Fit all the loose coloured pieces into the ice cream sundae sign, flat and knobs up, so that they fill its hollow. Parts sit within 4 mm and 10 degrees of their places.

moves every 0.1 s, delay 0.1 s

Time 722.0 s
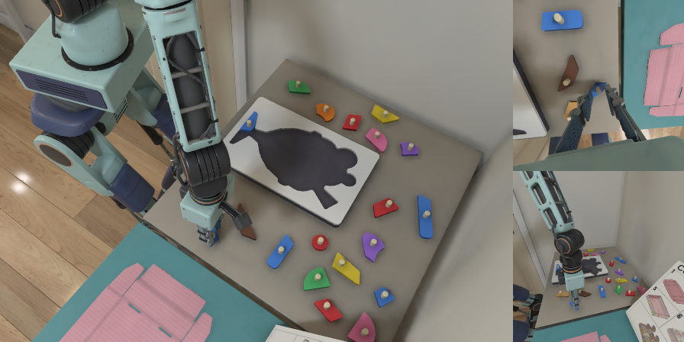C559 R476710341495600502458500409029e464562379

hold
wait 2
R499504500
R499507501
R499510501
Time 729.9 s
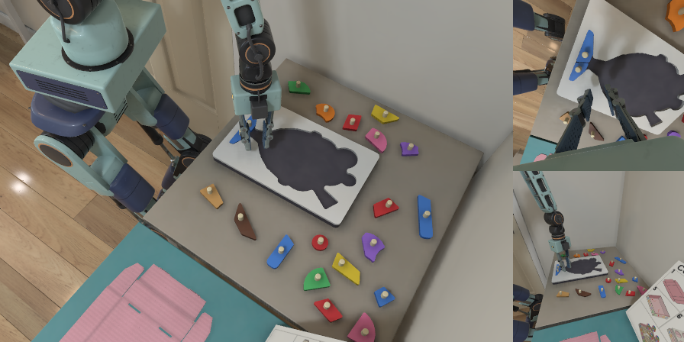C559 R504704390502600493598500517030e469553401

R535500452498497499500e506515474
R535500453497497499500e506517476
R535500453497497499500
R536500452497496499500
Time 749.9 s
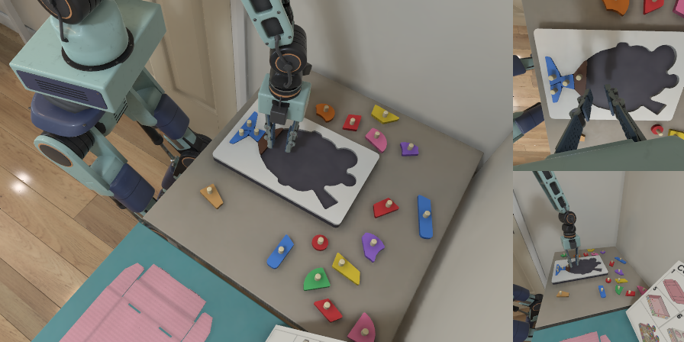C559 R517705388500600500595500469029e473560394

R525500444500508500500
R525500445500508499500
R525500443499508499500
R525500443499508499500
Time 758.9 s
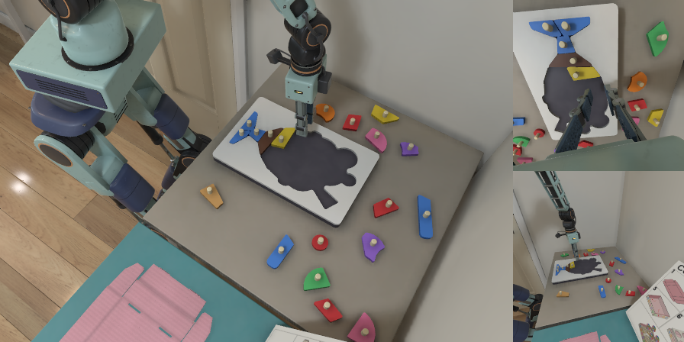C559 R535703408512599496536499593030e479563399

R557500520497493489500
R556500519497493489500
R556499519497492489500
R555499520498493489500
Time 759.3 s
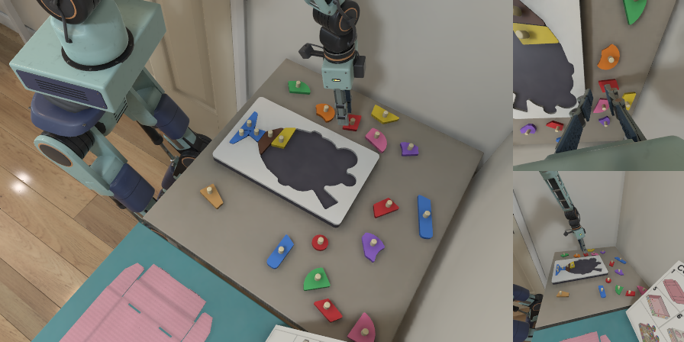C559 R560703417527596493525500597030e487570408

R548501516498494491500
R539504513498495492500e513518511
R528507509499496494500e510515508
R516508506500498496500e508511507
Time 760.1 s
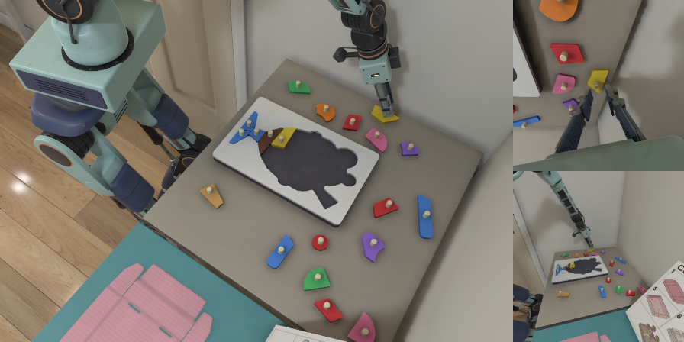C559 R582708425541591494516499599030e495580415

hold
R500501500
hold
hold
hold
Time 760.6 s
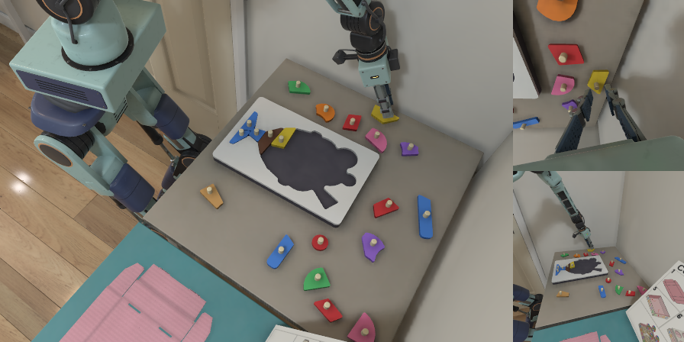C559 R582709424541591494515499599030e495580415

R500504499
R500507499
R500510500499500501500
R500510500499500501494
R500509500500500500500
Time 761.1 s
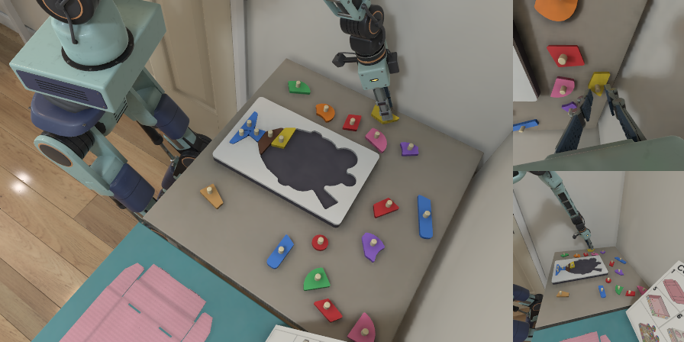C559 R582713424540591493515500599027e497583416

R500505499
R500503500500500500490
R500503500500500500490
R500503500500500500491
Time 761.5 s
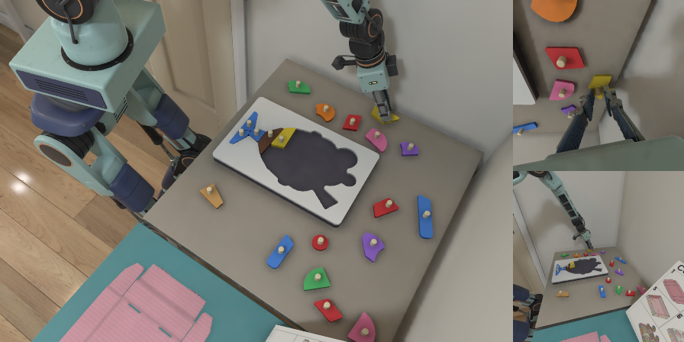C559 R582713424541591494515500599013e497584416

R499503500500500500493
R500503500500500501488
hold
hold
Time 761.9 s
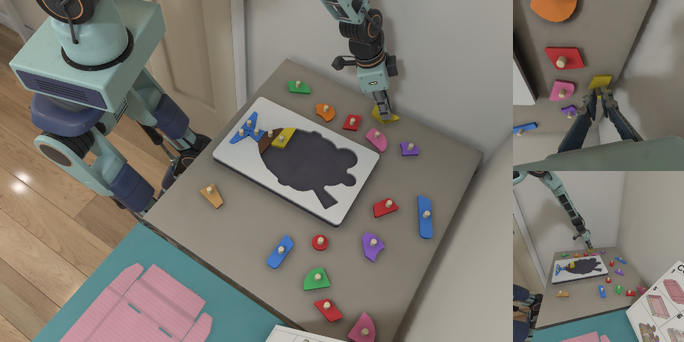C559 R582713424540591494516500599010e497584416

R499502500500500500500
hold
hold
R500495500
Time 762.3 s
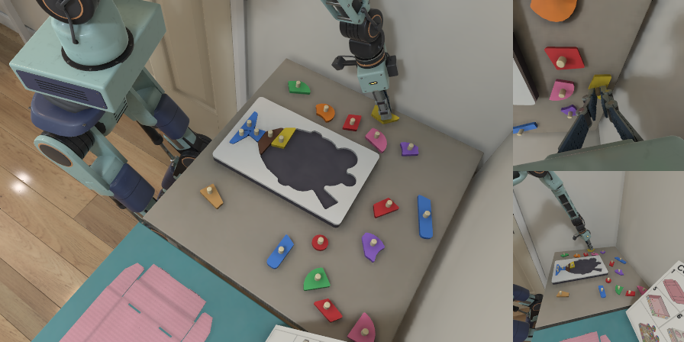C559 R582713424541591494516500599010e497584416

R499486500
R498474499500501500500
R494469497500503500500
R485475494500508500500
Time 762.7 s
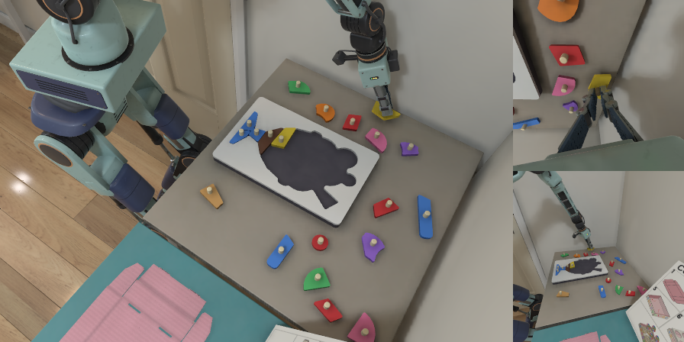C559 R581706424541591493517500599010e493577415

R474485488500514501500
R462494483500521501500
R453498479499527500500
R446499476499530500500
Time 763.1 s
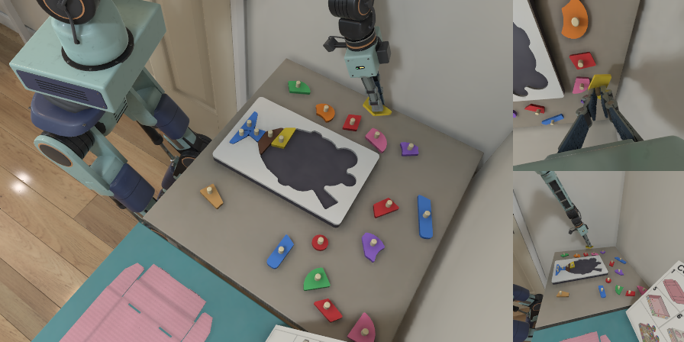C559 R568700418538591484540499592010e486566426

R442499474499532501500e484484530
R442500473500532501500e486488522
R442501474500532501500e487490518
R442501475499532501500e489492513
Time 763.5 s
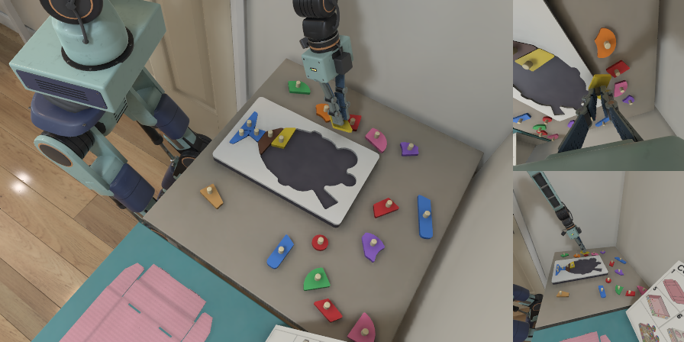C559 R544700407527591470577499564010e480560438

R441501475499533501500
R444501476500531501500
R450501479500527501500
R459504483500522501500
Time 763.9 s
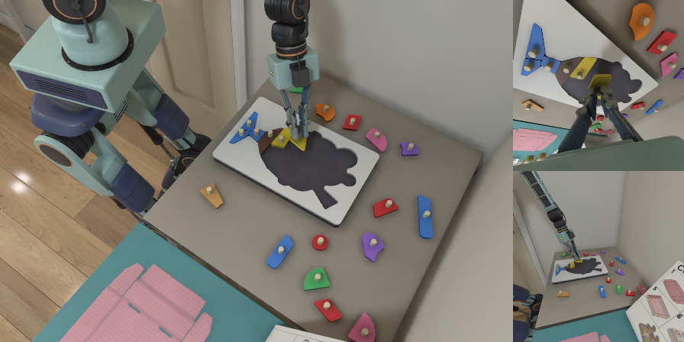C559 R519700397510592461598499522010e476557440

R472508489500515501500
R485511493499509501500
R494511497
R499510499500501500500
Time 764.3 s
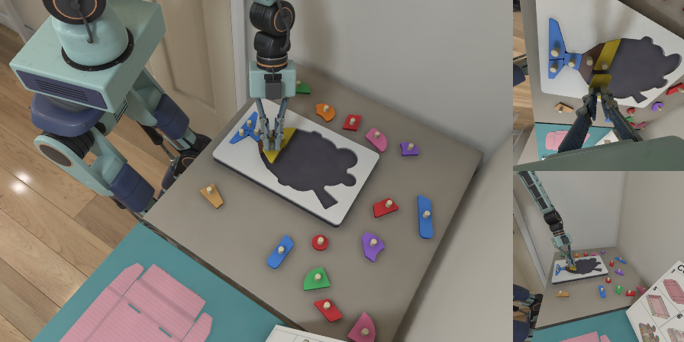C559 R508704393501591460600500503010e478560441

R500508500
R500505500
R500502500
R500501500
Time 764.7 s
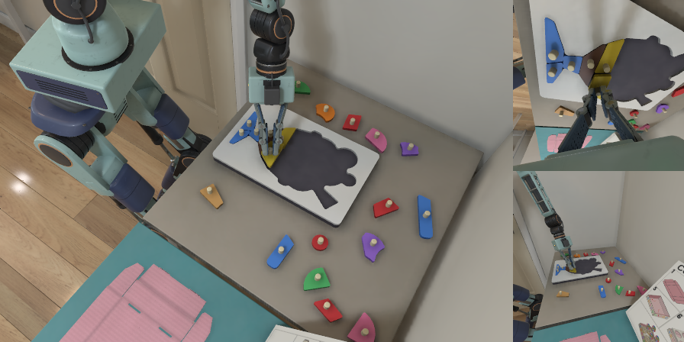C559 R508707393501592460600500502010e480561442

hold
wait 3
R500501500
R500502500
R500503499
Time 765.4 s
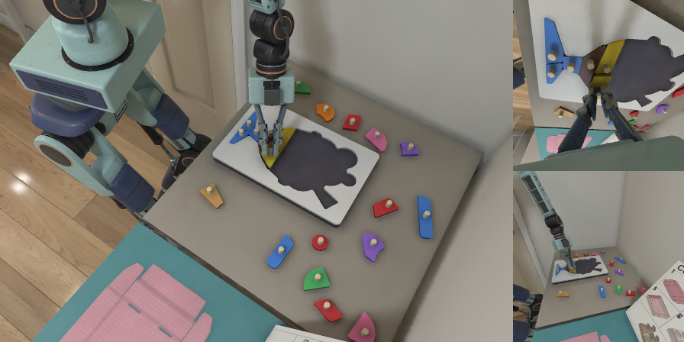C559 R508707392501592460600500502010e481562442

R500504499
R499505500
R499504501500501500500
R499503500
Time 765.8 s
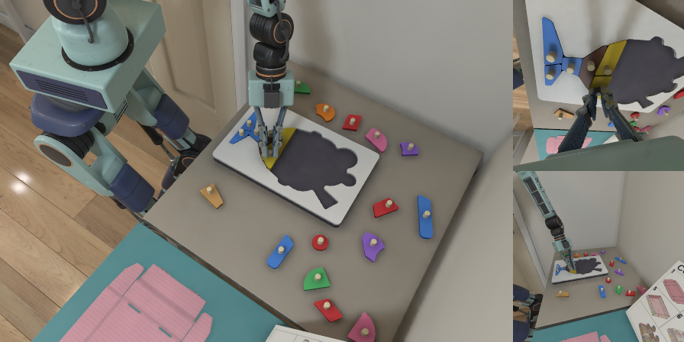C559 R508709392501592460600500502010e482564443

R499503500
hold
hold
R500500500500500500510
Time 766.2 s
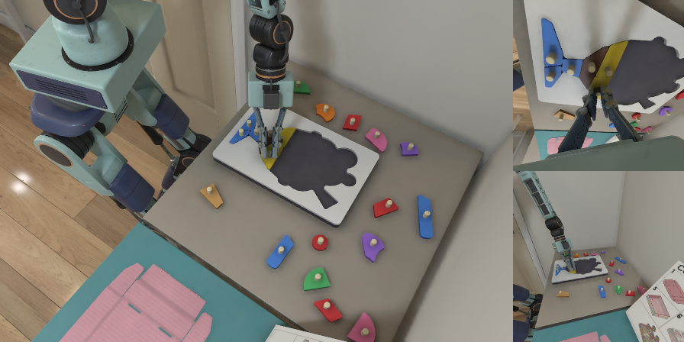C559 R508710392501592460600500501011e482564443

R500500500500500500509
hold
hold
R500500500
R500495500
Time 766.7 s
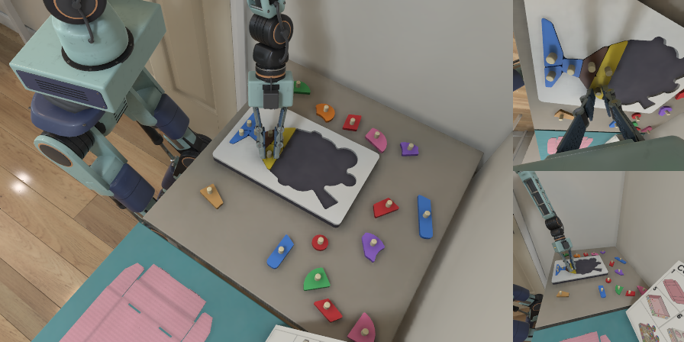C559 R508710392501592460600500501019e482564443

R501489500500500500510
R506487503501503500500
R513490507503508500500
R525495512506514500500
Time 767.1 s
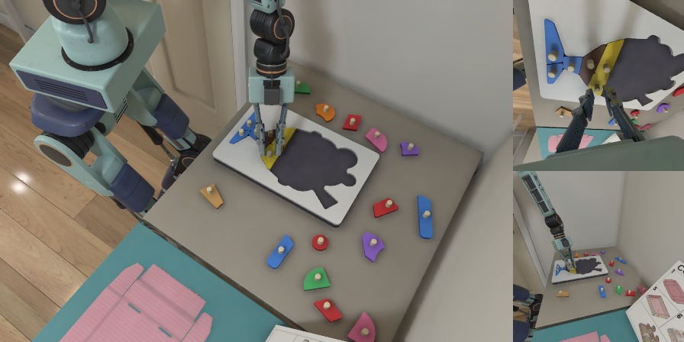C559 R509705393500592461600500498029e480560438

R535499517508519499500
R544501522510524498500e514512469
R550501525511527497500
R553500526512529495500
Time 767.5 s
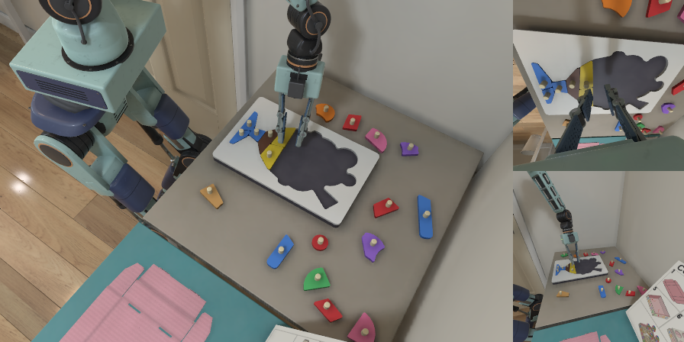C559 R529705402491597476593500462029e485565426

R555500528511529493500
R554501526510528492500
R550501524509527492500
R542503520507522492500
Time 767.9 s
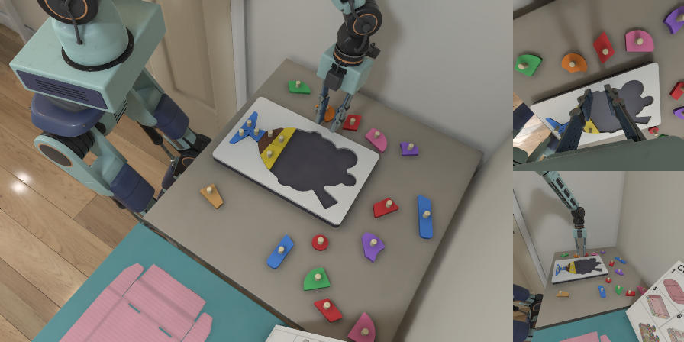C559 R549705412493600493572500431029e492574423

R531505515504517493500
R519507509502511495500
R511508504501505497500
R505509501501502498500
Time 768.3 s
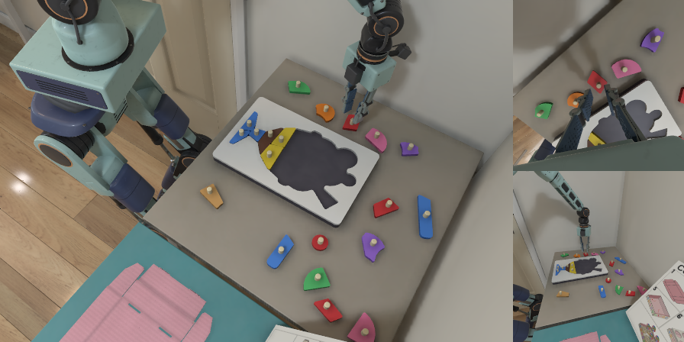C559 R561707418500600499555499416029e495579424

R501508501
R499505500
R500502500
hold
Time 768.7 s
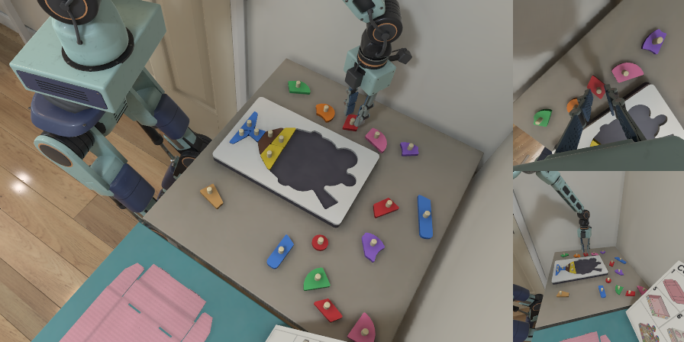C559 R561710418501600500554499416029e496580424

hold
hold
R500504500
R500508499
R499511499499500501500
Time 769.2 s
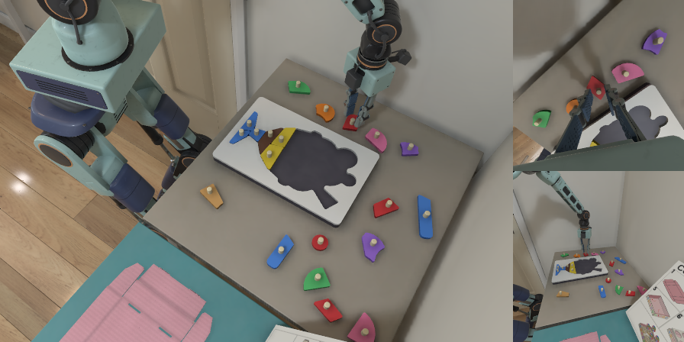C559 R562711418501600500554499416029e496581424

R499511499499500501495
R500508500
R501505500
hold
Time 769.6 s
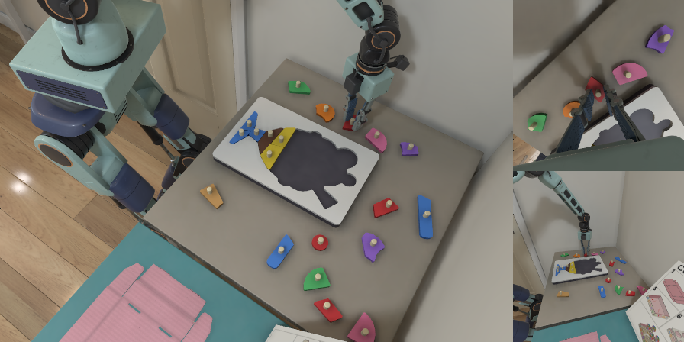C559 R561714418500600499554499416024e498584424

R500503500
R500503500500500499476
hold
hold
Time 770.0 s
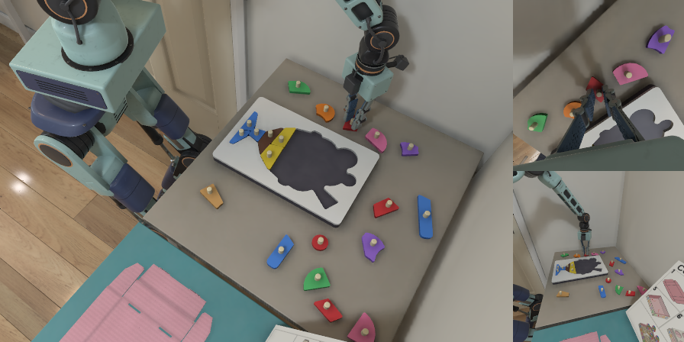C559 R561714418501600500554499416011e497584424

hold
hold
hold
hold
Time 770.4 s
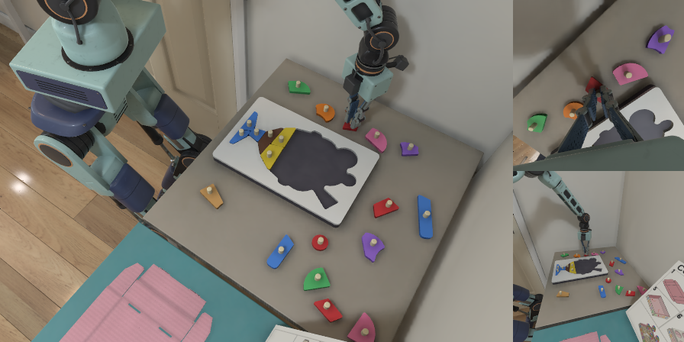C559 R561714418501600500554499416010e497584424

hold
R500495499e499497497
R500486499e496491497
R500475500500499500500e492484498
R499470500500496501500
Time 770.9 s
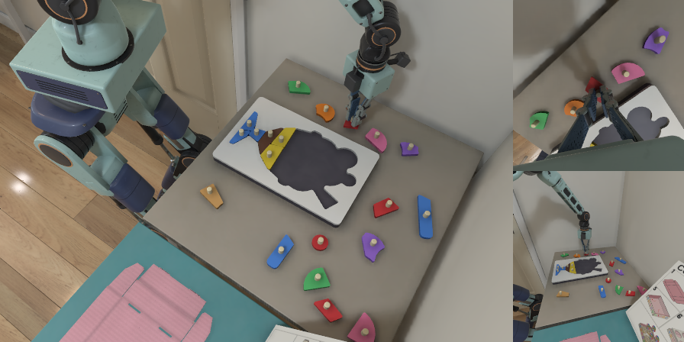C559 R561709418501600499554499416010e495580423

R496474499500490501500
R493483498500483501500
R490492496500474500500
R487497495501467500500
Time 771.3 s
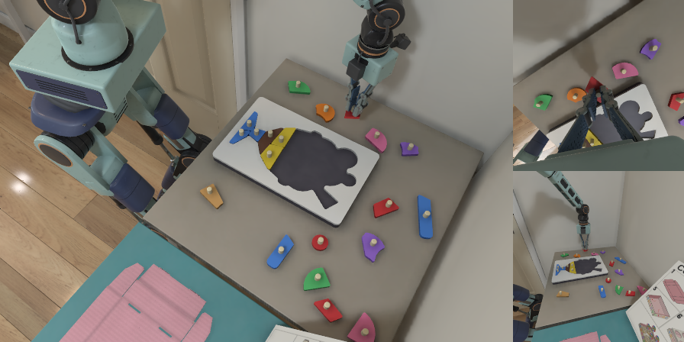C559 R559701417501600499574499432010e491573420

R485500495501462501500
R484500495500460501500
R484500495500459500500
R484500494501459500500e491493478
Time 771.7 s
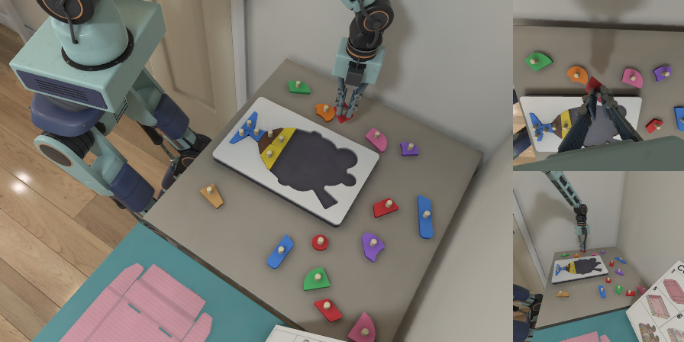C559 R551701414501600500600499494010e488569414

R484500494501459501500e491495477
R484500494500459501500e492495480
R484500495500459501500e491495482
R484500494501459500500e491496481
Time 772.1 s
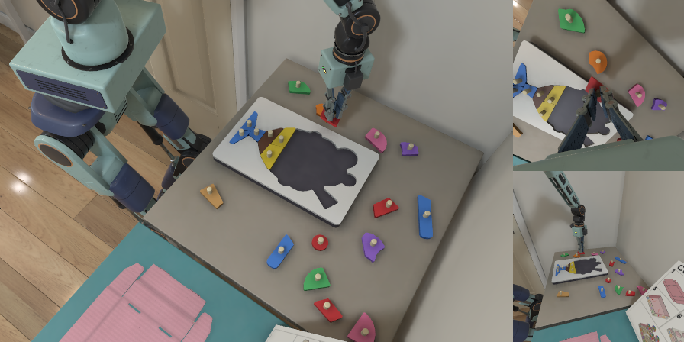C559 R545700412500600500589500546010e484567405

R484501494501459500500e490496481
R483500494500459500500e490497481
R483500494500459501500
R484500494500458501500
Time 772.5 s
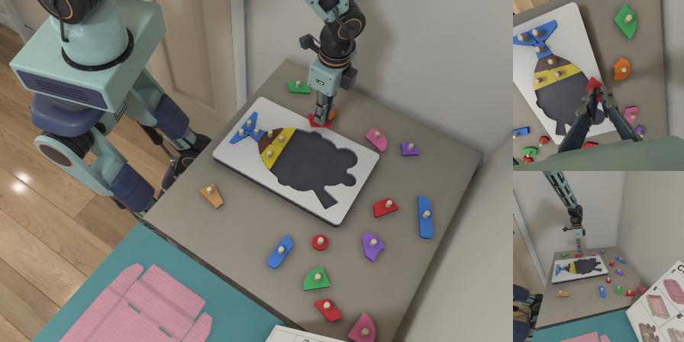C559 R538701410501600500545500589010e480565397

R484500495500459501500
R484500495501459500500
R485501494501462500500
R487502495500466500500
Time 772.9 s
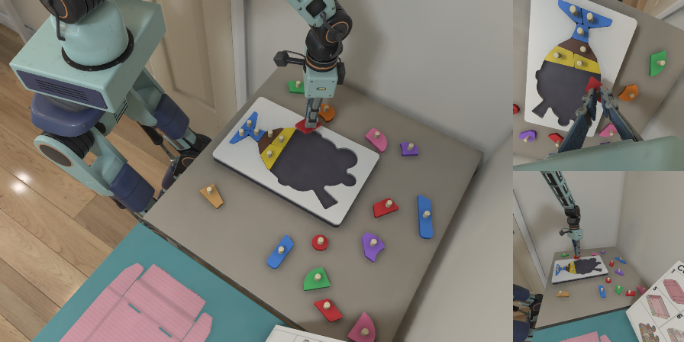C559 R530701407501600500480500598010e475565389

R490505497500474500500
R493508498500483500500e499506489
R496510499500490500500e502507492
R499511499
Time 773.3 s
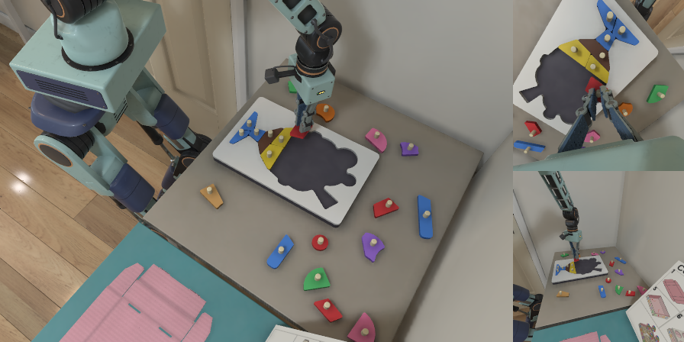C559 R528704406501600500458500591010e475567385

R500509500
R500507500500500500500
R500505500
R500503500
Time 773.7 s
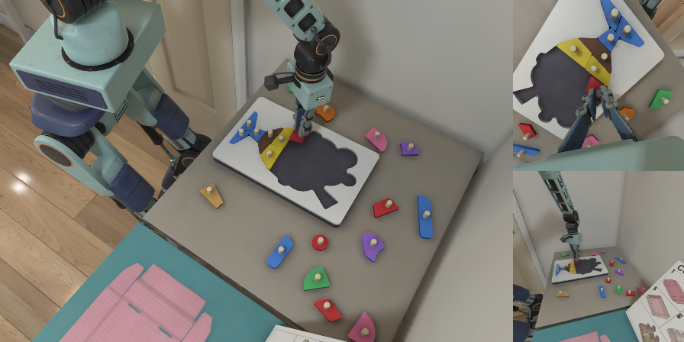C559 R528707406501600500457500590010e476568385

hold
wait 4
R500501499
R500502499
R500503499
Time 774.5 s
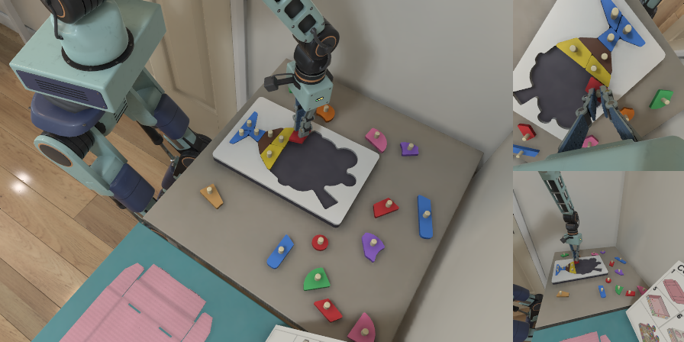C559 R528708406501600500457500590010e477569385

R500504500
R500505500
R500505501
R499504501
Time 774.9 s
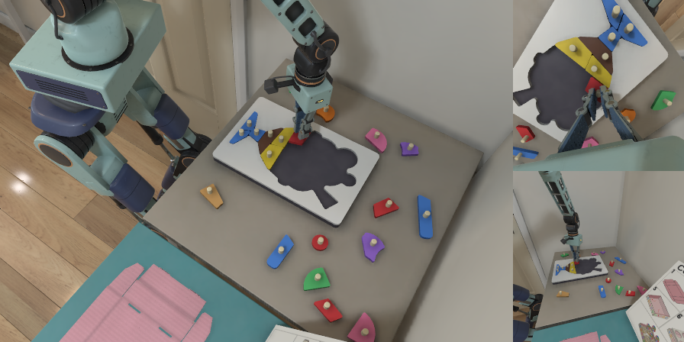C559 R528709406501600500457500590010e478570385

R499502501
R500501501
hold
hold
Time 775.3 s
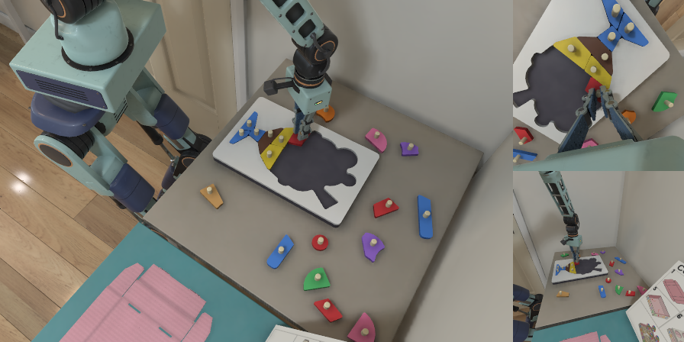C559 R528710406501600500457500590010e478570386

hold
R500500500500500500510
R500500500500500500508
hold
hold
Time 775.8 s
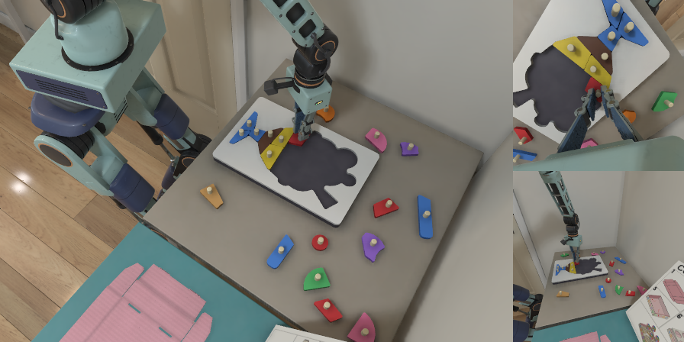C559 R528710406501600500457500590018e478570386

R500498500
R500492500
R501488498500502500500
R505487495500505500500
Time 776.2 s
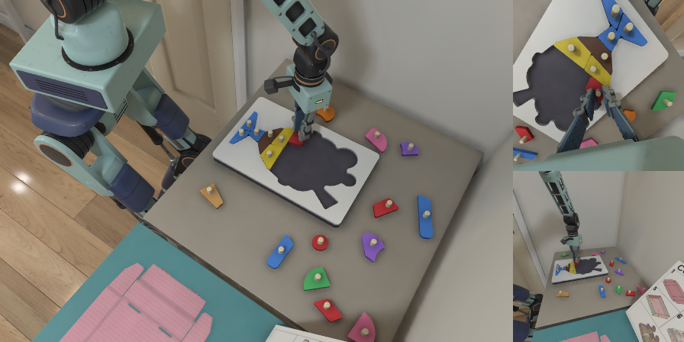C559 R528707406501600500458500591019e477568386

R512490488500510500511
R519495481500516500500
R527499473500523500500
R535501466500529500500
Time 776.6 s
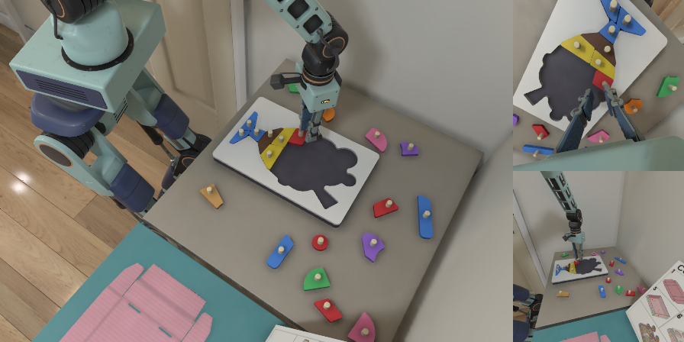C559 R536704398501600500481500598030e477570384

R539501463500532500500
R541500460500534500500e514524493
R542500460499534499500e515527494
R542501459499534499500
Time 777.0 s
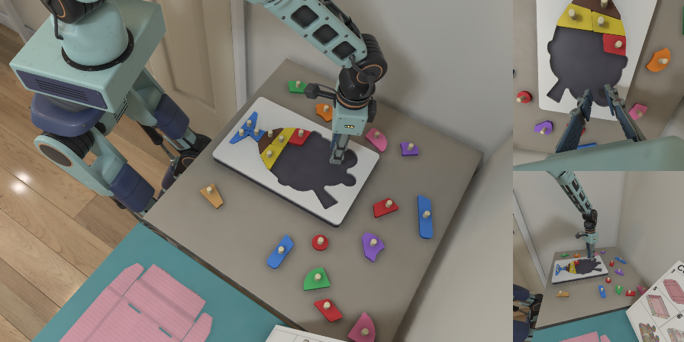C559 R551704383500600501525499597030e483581381

R541500461499534499500
R539500461499533499500
R534501467499528499500
R528503474499522499500
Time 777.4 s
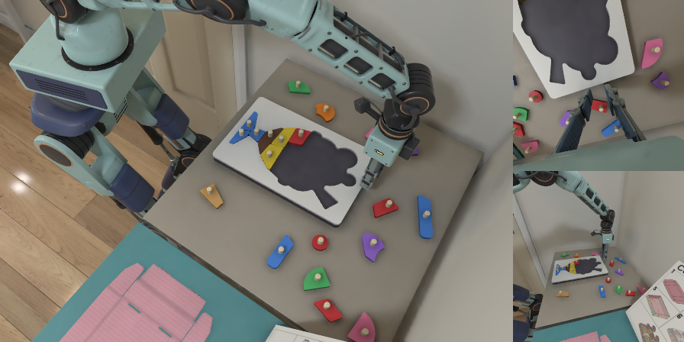C559 R567705366500600501568500573030e491597382

R520506483499515499500
R510508490499508499500
R505508496
R503507498
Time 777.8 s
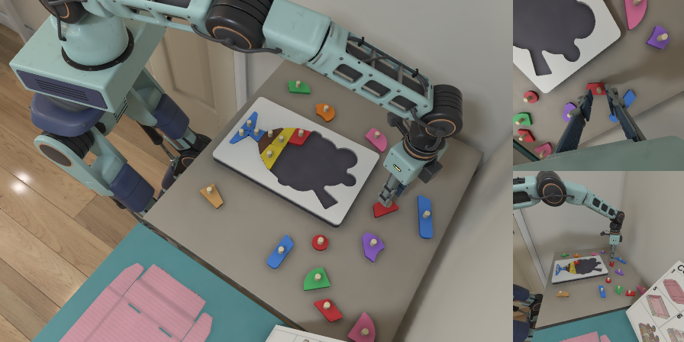C559 R574707359500600500581500558030e495608383

R501506499
R500503499
R500501500
hold
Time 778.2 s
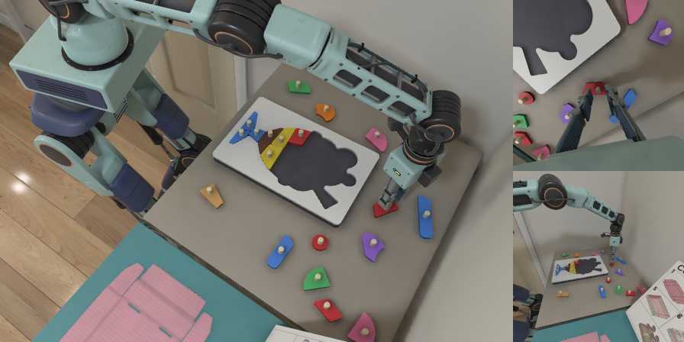C559 R574710359501600500581500558030e495609383

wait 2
R500504500
R500508499
R500511499
R500511500500501500494
